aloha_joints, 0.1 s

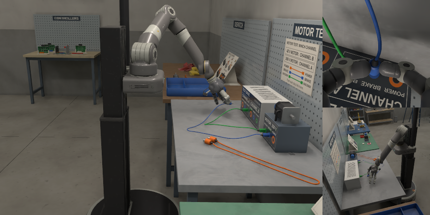R joints -76 56 -40 114 157 0 157, 571 300 75, 58 -8 -81, -15 97 -21, 10, tips 0 -20 158, 30 126 156, 0 14 160, -30 121 161. Torso joints 851. Base. Camera 207 -1587 625, -3 95 -30, 100 4 1
[-1.331, 0.978, -0.693, 1.992, 2.736, 0.006, 2.739, 0.07, 0.000, -0.020, 0.158, 0.030, 0.126, 0.156, 0.000, 0.014, 0.160, -0.030, 0.121, 0.161, 0.851, 0.000, 0.000, 0.000]

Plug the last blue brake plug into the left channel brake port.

[-1.296, 1.030, -0.659, 1.892, 2.789, -0.095, 2.792, 0.00, 0.000, 0.001, 0.144, 0.030, 0.126, 0.156, 0.000, -0.017, 0.137, -0.030, 0.123, 0.159, 0.852, 0.000, 0.000, 0.000]
